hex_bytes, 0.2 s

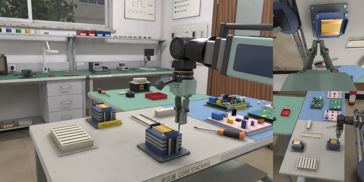R 149 226 699, 0 100 0, -53 0 85, 7. Base. Camera 343, 0 19 98, 100 -2 0

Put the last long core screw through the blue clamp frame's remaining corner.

800802842800800800FFF800800800
